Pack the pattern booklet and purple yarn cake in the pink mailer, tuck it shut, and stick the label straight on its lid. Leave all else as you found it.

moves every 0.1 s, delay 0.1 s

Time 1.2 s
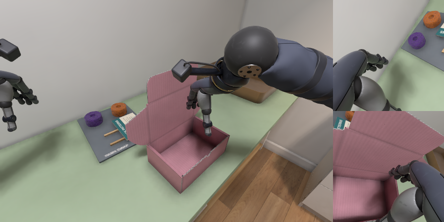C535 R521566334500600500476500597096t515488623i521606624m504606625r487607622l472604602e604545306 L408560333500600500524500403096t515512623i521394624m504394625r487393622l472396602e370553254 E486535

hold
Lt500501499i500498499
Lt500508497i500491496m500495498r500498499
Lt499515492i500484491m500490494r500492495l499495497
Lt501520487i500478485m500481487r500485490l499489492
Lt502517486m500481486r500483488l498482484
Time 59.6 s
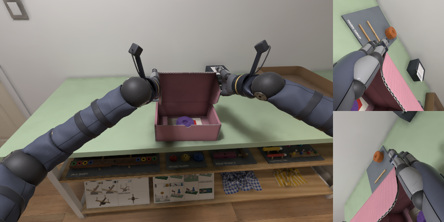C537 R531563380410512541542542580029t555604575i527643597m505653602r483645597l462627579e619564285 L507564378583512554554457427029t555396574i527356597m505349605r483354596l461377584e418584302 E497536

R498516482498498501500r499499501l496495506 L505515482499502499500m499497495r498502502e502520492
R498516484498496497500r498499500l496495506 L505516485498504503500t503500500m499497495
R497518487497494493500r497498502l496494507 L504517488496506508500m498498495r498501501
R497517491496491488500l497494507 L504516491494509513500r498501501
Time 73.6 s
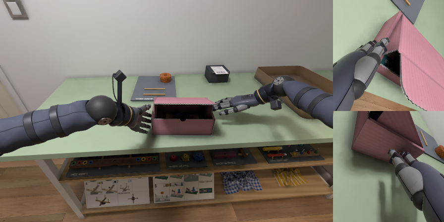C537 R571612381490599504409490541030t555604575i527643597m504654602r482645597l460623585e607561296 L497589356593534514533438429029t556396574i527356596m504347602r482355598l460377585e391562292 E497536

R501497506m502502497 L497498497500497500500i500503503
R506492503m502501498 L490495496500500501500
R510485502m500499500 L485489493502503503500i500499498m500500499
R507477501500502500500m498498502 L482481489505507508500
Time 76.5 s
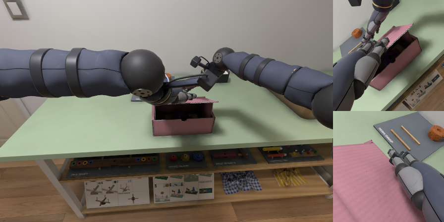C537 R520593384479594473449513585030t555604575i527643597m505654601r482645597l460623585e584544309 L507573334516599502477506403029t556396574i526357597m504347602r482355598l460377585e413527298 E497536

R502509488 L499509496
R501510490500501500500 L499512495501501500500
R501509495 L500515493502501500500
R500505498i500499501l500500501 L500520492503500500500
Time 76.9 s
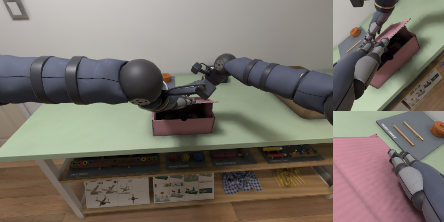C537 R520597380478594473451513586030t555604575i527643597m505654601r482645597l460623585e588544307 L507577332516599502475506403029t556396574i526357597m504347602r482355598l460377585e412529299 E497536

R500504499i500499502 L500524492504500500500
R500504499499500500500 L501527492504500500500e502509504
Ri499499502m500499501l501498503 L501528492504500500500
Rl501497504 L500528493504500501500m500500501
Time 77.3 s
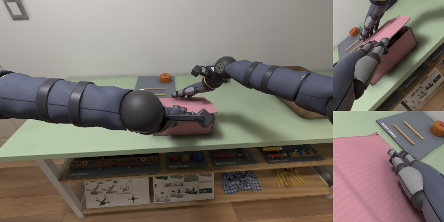C537 R521598380478594474451512586030t555604575i527644596m505654601r482645597l460624584e589544307 L507587329516598508475512404029t556396574i526357597m504346601r482355597l460377585e412532300 E497536

Ri499499501l501496504 L500527495505500501500r501501500
L500527497505500500500m500501502
Ri499500500l500497503 L500527498504500500500e505516506
Rl500499500 L500525499503500500500m500501501r500501502e505514505
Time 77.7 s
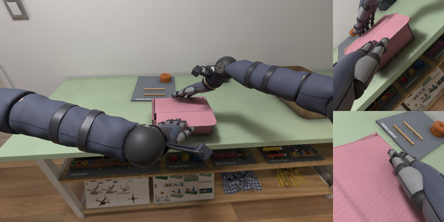C537 R521598380478594475451512586030t555604575i527643597m505653602r482645597l460623585e590544306 L507599327515598516475519405030t556396574i526357597m504346601r483355597l460377585e414539303 E497536

R500502499 L500523500503500500500m499500500r500500501e505514504
Ri499500500l500499501 L500520503503500500500m500501500
Ri499500500l500498502 L500517505502500501500m500501501
Rl500497504 L500514507501500501500m500502502
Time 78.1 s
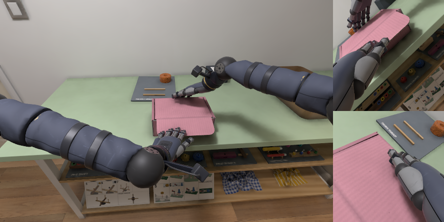C537 R521598380478594474451512586030t555604575i527644597m505654602r482645597l460624584e589544307 L507609327515597521475524406030t556396574i526357597m504345601r483355597l460377585e416546305 E497536

Rl500498502 L499511508501500500500m500502503r499500500
Rl500498502 L499507506m500503503
Rl500498502 L499504505
Rm499500501 L500503503m500503503
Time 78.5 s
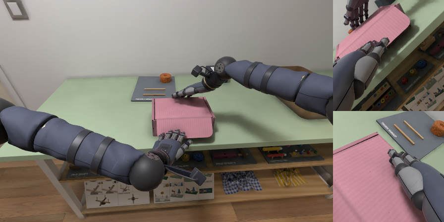C537 R521598380478594474451512586030t555604575i526644597m505654602r482645597l460623584e589544307 L507613330515596523475527407030t556396574i526357597m505346601r482355597l460377585e417549306 E497536

hold
L500501501
Rm500497502
Rm500496503l501498503 Lm499502503
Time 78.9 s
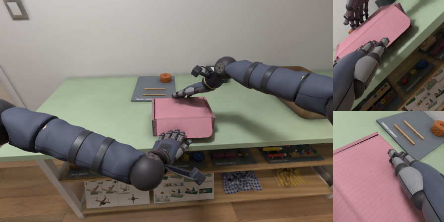C537 R521598380478594474451512586031t555604575i526644596m504655601r482645597l460623584e589545307 L507614330515596524475527407029t556396574i526357597m505347602r482355597l460377585e416550306 E497536

Rm500498502 L501501498
Ri500500499 L501501496
Rm501499501 L502503493498499500500m499502502
Ri500499500m501499500l500498503 L502505490
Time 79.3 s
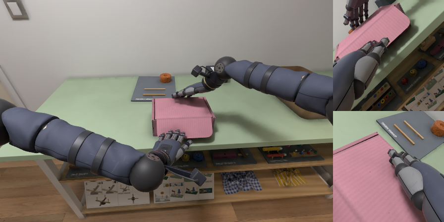C537 R521598380478594474451512586030t555604575i526644596m504653602r482645597l460623584e589544307 L507614330515596524475527407030t556396574i526357597m504346602r482355597l460377585e417550306 E497536

L502507489m500502502e505502502
Ri500500501l500497504 L501508490m500502502
Rm500501500l500498502 L501507493
Rm500500501l500498502 L500505497
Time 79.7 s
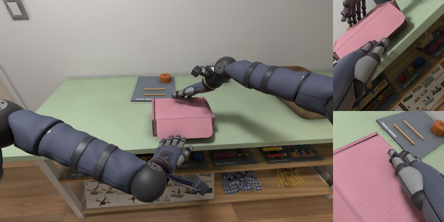C537 R521598380478594474451512586029t555604575i527644596m505652602r482645597l460624585e589544307 L508617325515596523476526406029t556396574i526357597m504347602r482355597l460377585e419552306 E497536

Rm500501500 L500500501
Rl500497503 L500495504
Rl500497504 L499491507
Rm500499501 L499489509
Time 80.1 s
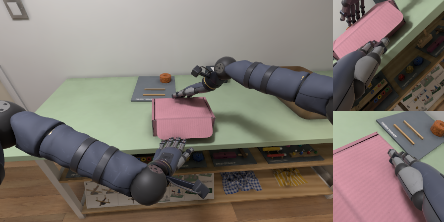C537 R521598380478594474451512586030t555604575i527644596m505654601r482645597l460624584e589544307 L508617325515596523476526406029t556396574i526357597m504348603r482355597l460377585e419552306 E497536

L499487510
Rm500500499 L500486510m499499499e496487498
Rm500499500 L500486510
Rm499500500l501497503 L499487510m499498498
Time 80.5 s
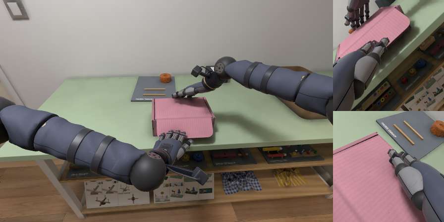C537 R521598380478594474451512586030t555604575i526644597m505653602r482645597l460623585e589544307 L507611329515596523476526406028t556396574i526357597m505349604r482355597l460377585e417548306 E497536

Rm500500501 L499489509
L499492507
Rl500497502
hold
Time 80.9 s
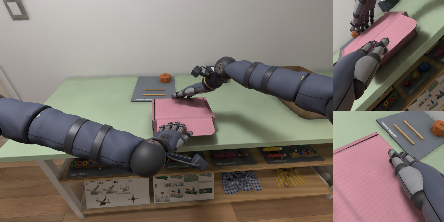C537 R521598380478594474451512586030t555604575i527644597m504654602r482645597l460623585e589545307 L507606333515596523476526406029t556396574i526357597m504347602r482355597l460377585e416545305 E497536

hold
Rm500501498
Rl500499502
Rm500499500 L501501500m501500500
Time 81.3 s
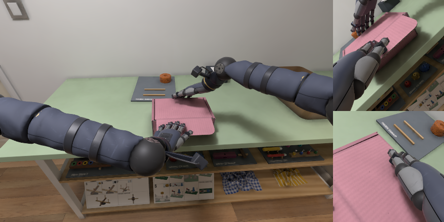C537 R521598380478594474451512586030t555604575i527644597m504654602r482645597l460622585e589545307 L507606333515596523476526406029t556396574i526357597m504346602r482355597l460377585e416545305 E497536

Rm500499501
Rl501497503
Lr501500500
Ri501500500
Rl501497504
L500498497m500501501
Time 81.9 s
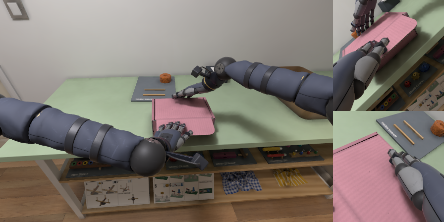C537 R521598380478594474451512586030t555604575i527644596m504653602r482645597l460622585e589545307 L507606333515596523476526406030t556396574i526357597m504346601r482355597l460377585e416545305 E497536

L500495494
Rl500498503 L502490489500501499500
Ri499499500l500498502 L504487484500501497500e500491498
L507487480499501493500
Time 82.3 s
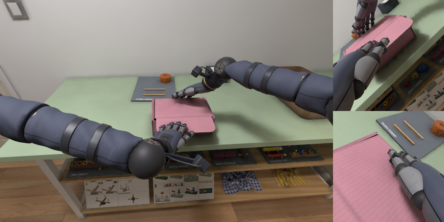C537 R521598380478594474451512586030t555604575i528644596m504653602r482645597l461623586e589544307 L508603329516596522476526407029t556396574i526357597m504347602r483355597l460377585e416544304 E497536

L511489477498501489500
Rl499499501 L511491477497502486500
Rl499499499 L510493479496502484500
Ri500500501l499500499 L507496482495502484500
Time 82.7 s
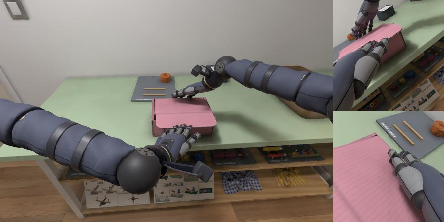C537 R521597380478594474451512586029t555604575i527643596m504653602r482645597l461621588e589544307 L513598319534592519478527406029t556396574i526357597m504347602r483355597l460377585e414545304 E497536

Rl499500499 L504499485495502485500e485517495
Rl499500498e498498501 L502500490496502489500e486513495
Rl499500498 L501500494497502493500e490511496
Rl499500497 L501500498498501496500e494505498
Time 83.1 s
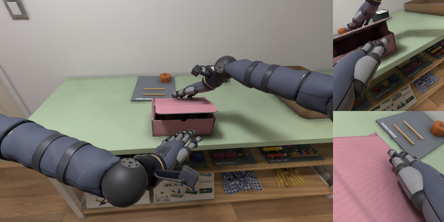C537 R521597380478594474451512586030t555604575i527643597m504653602r482645597l460621588e589544306 L515597313551585512481525405029t556396574i526357597m504347602r483355597l460377585e408552302 E497536

Rl499501496
Rl499501496
Ri500499501l499502496
Rl500502500
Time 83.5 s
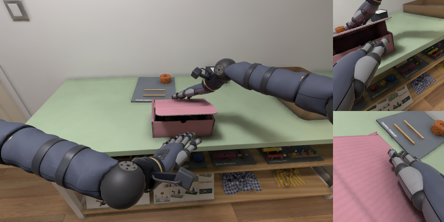C537 R521599380478594474451512586030t555604575i527644596m504653602r482645597l459622583e589544307 L515598313553584510481524405029t556396574i526357597m504347602r483355597l460377585e407555302 E497536

Rl500502500
Rl501500502
Ri499498502l501498502 L500499500
Ri499498503
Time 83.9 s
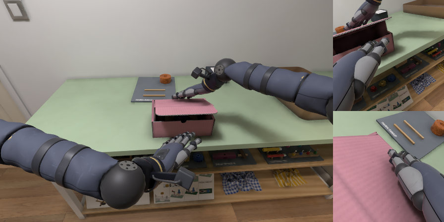C537 R521599380478594474451513586030t555604575i527644595m504653602r482645597l459625583e589544307 L515598313553584510481524405029t556396574i526357597m504347602r483355597l460377585e407555302 E497536

hold
Ri499497503
Ri499498502
L500498501
Ri499497503 L501493502
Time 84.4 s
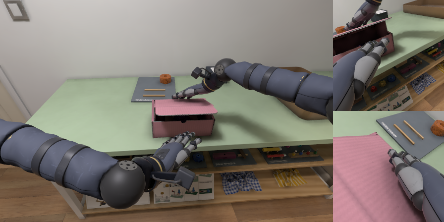C537 R521599380478594474451512586030t555604575i527644596m504653602r482645597l460623585e589544307 L515598313553584511481524405029t556396574i526357597m504347602r483355597l460377585e407555302 E497536

L503486504
L505480506
Ri499497504 L505479508
L504483509e502484499
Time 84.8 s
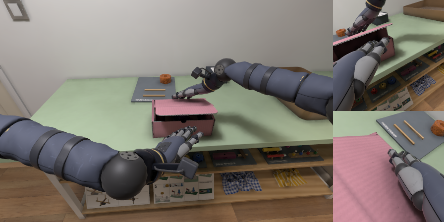C537 R521599380478594474451512586030t555604575i527644596m504653602r482645597l460623585e589544307 L517592314553584511481524405029t556396574i526357597m504347602r483355597l460377585e407551302 E497536

L502489511
L500495512
L499499511
L499500509
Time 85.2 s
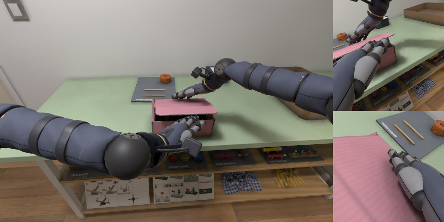C537 R520599380478594474451512586030t555604575i527644596m504653602r482645597l460623585e589544307 L518587319553584510481524405029t556396574i526357597m504347602r483355597l460377585e407546301 E497536

Ri499496504 L499502507
L499505505
Ri500496504 L499508504
L500509505m497498498
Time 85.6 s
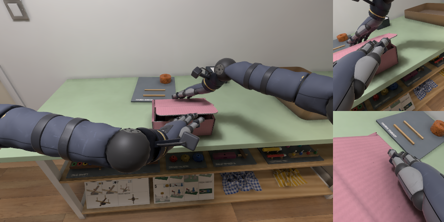C537 R521599380478594474451512586030t555604575i526644596m504653602r482645597l460623585e589544307 L518587322553584511480524405029t556396574i526357597m506348603r483355597l460377585e407547301 E497536

Rl500499501 L500510507
R500501499i500496505 L499511509m495497496
R500500499498500499500 L499511510m498499499
R500499498496500499500l500499502 L499511511m500501500e498504500
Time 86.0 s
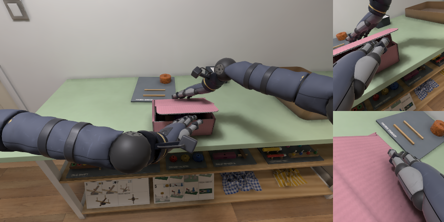C537 R521599380478594474451512586030t555604575i527643597m504653602r482645597l460623585e589544307 L517592324553584511481524405030t556396574i526357597m504346602r483355597l460377585e406550301 E497536

R500499497496500500500 L499510513m501501501
R500500498497500500500 L499509515
R500500499497500499500l500500501 L499508517
L499507517
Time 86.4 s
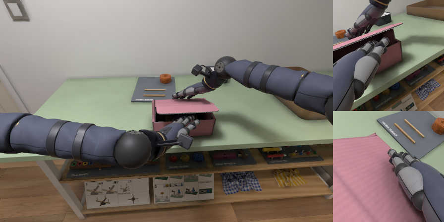C537 R521598379477593471451515586029t555604575i527643598m504653602r482645597l460623585e589544307 L517596330553584510481524405029t556396574i526357597m504347602r483355597l460377585e406553301 E497536

Ri499497503l500501499 L499506516
Rl501500500 L499505514
L499504512e500499500
Rl500501498 L499503509
